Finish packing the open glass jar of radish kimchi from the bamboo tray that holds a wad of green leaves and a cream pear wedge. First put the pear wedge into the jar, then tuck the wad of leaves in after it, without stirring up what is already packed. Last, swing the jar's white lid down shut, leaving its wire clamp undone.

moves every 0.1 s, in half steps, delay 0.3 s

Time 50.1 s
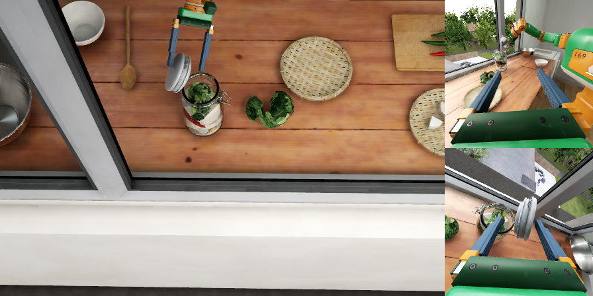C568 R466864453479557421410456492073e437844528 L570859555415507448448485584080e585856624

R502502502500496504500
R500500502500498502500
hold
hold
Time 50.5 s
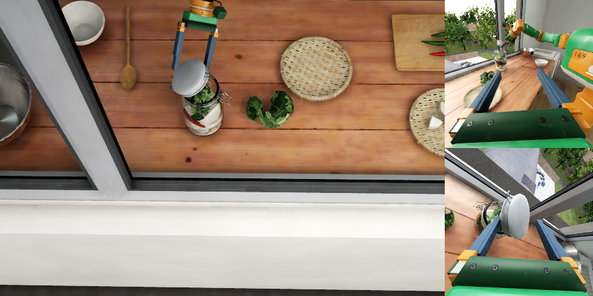C568 R468866452479558421417447484078e439845526 L570859556415507448448485584080e585856624

hold
R500500502500500502500
R502502502502498506500
R506502500503496510500
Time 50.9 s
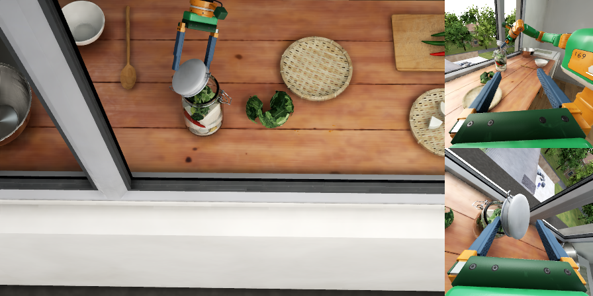C568 R468866452479558421418446483078e439845526 L570859556415507448448485584080e585856624

R506502498503496512500
R508502499503496512500
R508502499503494514500
R508504499503494514500
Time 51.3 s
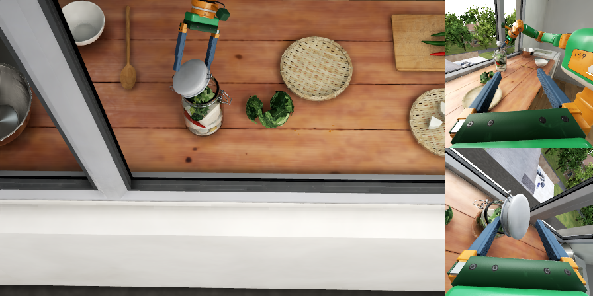C568 R469866452477558422420443480078e441845525 L570859556415507448448485584080e585856624

R508504501503494512500
R508502501501496512500
R506500506501498508500
R505498510
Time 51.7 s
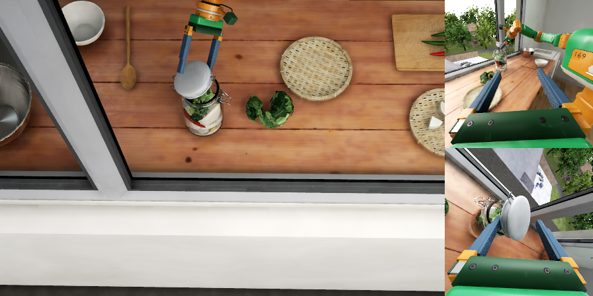C568 R471867451474558423428435476078e444845523 L570859556415507448448485584080e585856624

R505498512
R505500512
R505502512
R505504512
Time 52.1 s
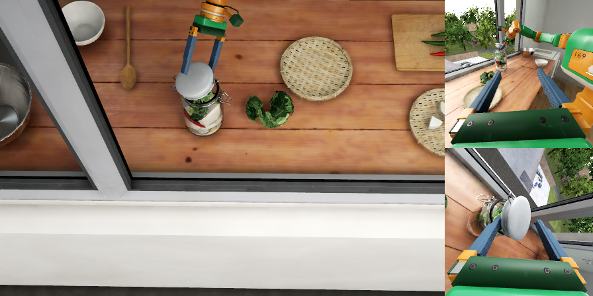C568 R473868451472558423432431473078e446845522 L570859555415507448448485584080e585856624

R505506510
R503506508
R503508508
R503508508
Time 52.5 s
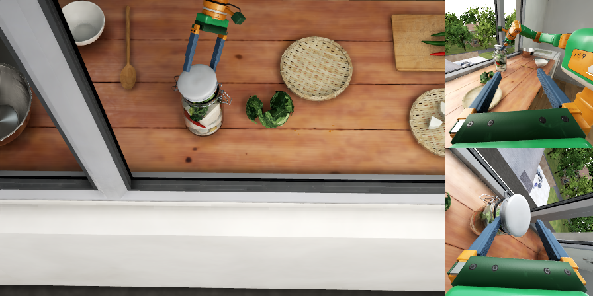C568 R474869453473557423432432473078e446846522 L570859556415507448448485584080e585856624

R501508508
R501508508
R502508506
R503506508
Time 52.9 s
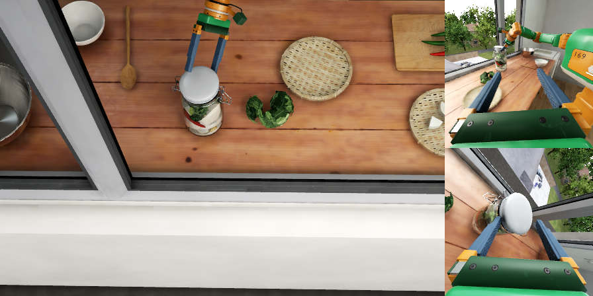C568 R475871454473557423432432473078e446846522 L570859556415507448448485584080e585856624

R505502510e502494498 Le498502496
R505500510
hold
R502500506
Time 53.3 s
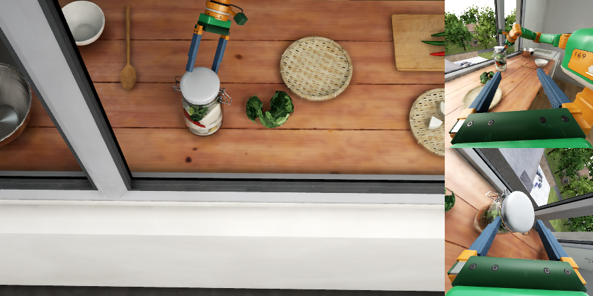C568 R475872455473557423432432473077e446847523 L570859556415507448448485584080e585856624

R500500504
hold
R502498506
R509494517
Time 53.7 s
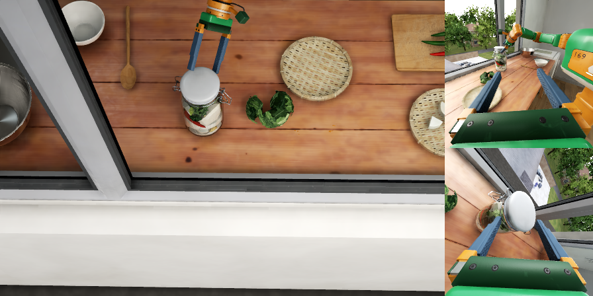C568 R476872456473557423432432473077e446846522 L570859556415507448448485584080e585856624

R518490531
R531486548
R538482559
R538480559
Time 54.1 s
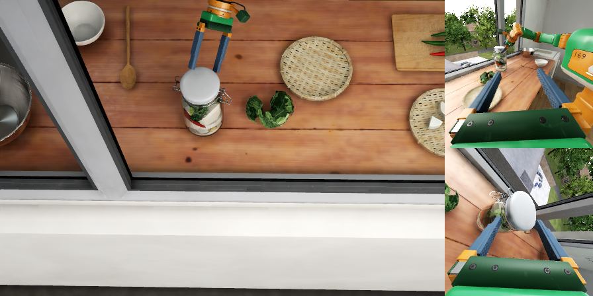C568 R477872458473557423432432473077e446846522 L570859556415507448448485584080e585856624

R537482553500500500500e533466492 Le498500498
R527486540e522448498
R512490527e516458501
R505496514
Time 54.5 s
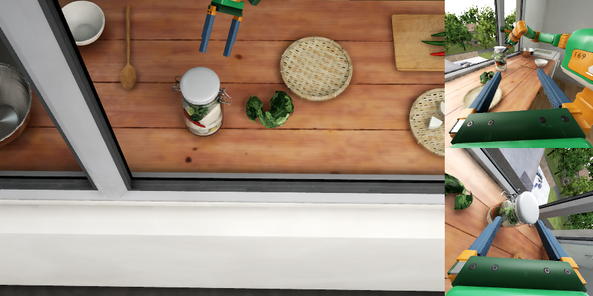C568 R485868469473557423432432473077e451845520 L570859556415507448448485584080e585856624

hold
hold
hold
hold
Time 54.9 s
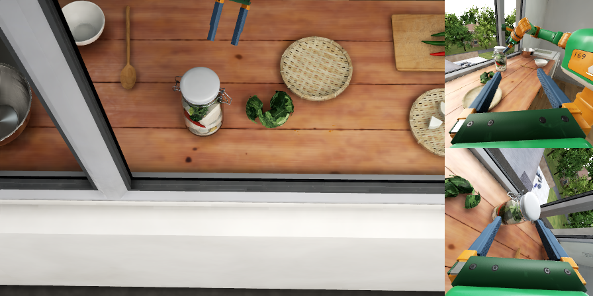C568 R489866475473557422432432474077e454837520 L570859556415507448448485584080e585856624

R498498504
hold
hold
hold
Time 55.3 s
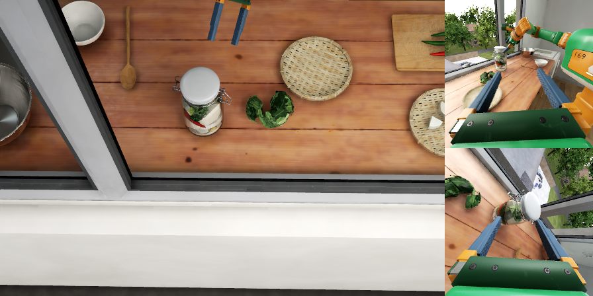C568 R490866475473557423432432473077e455837520 L570859556415507448448485584080e585856624

hold
hold
hold
hold
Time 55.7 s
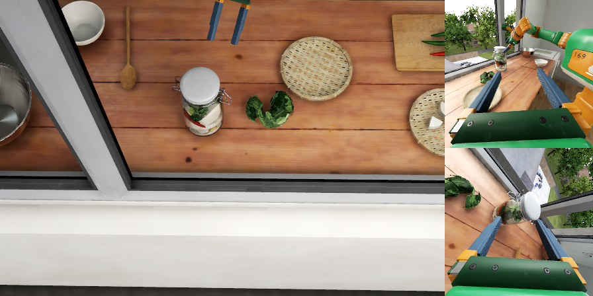C568 R489866475473557423432432473077e454837520 L570859556415507448448485584080e585856624

hold
hold
hold
hold
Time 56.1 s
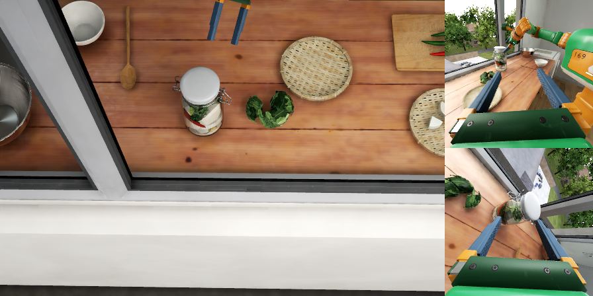C568 R489866475473557423432432473077e454837520 L570859556415507448448485584080e585856624

hold
hold
hold
hold
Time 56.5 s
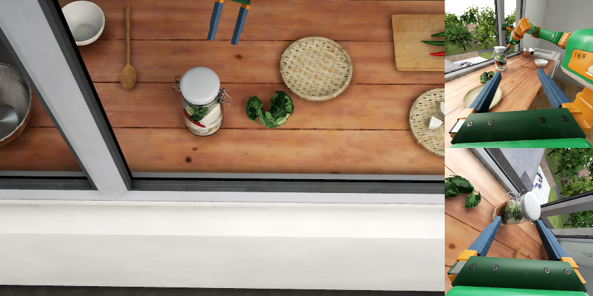C568 R489866475473557423432432473077e454837520 L570859556415507448448485584080e585856624

done
